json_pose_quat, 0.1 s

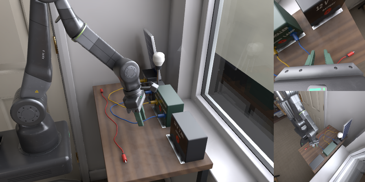R 464 -96 878, 22 -12 -97, -50 -86 0, 30. Camera 233 -812 1464, 24 82 -51, 96 -29 -1
{"arm": {"position": [0.464, -0.096, 0.878], "rotation": [0.032, 0.958, -0.259, 0.121], "gripper": 0.030}}

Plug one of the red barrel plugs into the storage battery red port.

{"arm": {"position": [0.435, -0.127, 0.878], "rotation": [0.053, 0.905, -0.405, 0.118]}}
